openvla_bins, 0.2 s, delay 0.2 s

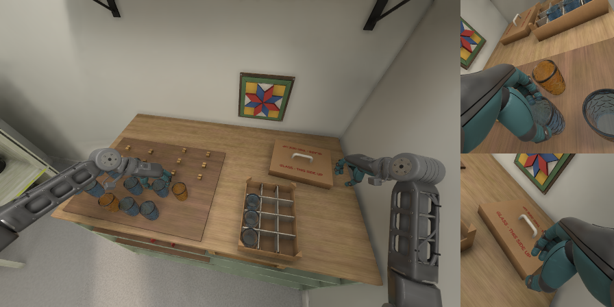R 413 87 632, 0 64 77, -17 -75 63, 34, tips 15 22 124, 23 71 125, 6 71 125, -10 41 67. L -290 129 709, 0 64 76, -95 24 -21, 48, tips 15 -14 125, 24 -76 125, 7 -76 125, -10 -40 65. Base. Camera 1574, 0 -64 -76

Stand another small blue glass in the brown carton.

128 128 128 128 128 128 90 128 128 128 128 128 128 128 128 128 128 128 128 128 120 119 128 128 128 84 128 127 128 128 130 128 128 130 128 128 128 127 128 128 128
